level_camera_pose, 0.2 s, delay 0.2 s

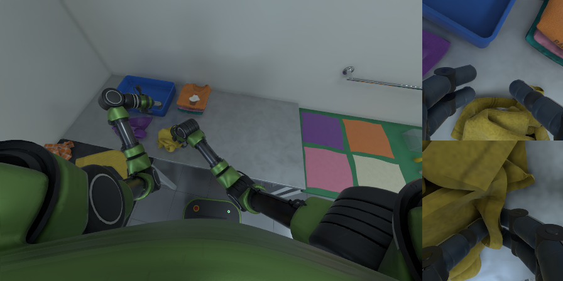R -168 757 380, -5 100 1, 84 4 -54, 1, tips 0 -11 147, 12 6 148, -12 8 148. L -303 606 514, 4 88 47, 97 -14 19, 31, tips 0 25 145, 12 -24 147, -12 -24 146. Base. Head 5 62. Camera 784, 0 88 47, 100 0 0
R458689345495600501584504446001t500500500i500500500m500500500 L424652378504588547597486519031t500500500i500500500m500500500 B500500500 E500500

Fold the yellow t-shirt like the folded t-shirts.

R458688345494600501584505447000t500522489i500483492m500483492 Lt500500501i500499500
